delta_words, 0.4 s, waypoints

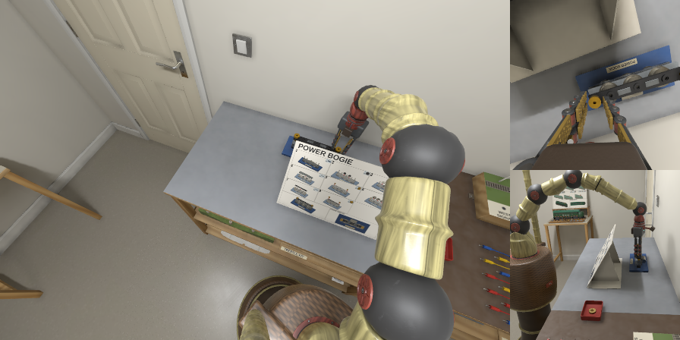R 370 771 547, 0 100 0, -77 0 64, 34. Base. Camera 885, 0 87 49, 100 0 0

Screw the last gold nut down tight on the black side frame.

R right 0 cw 40 close 19
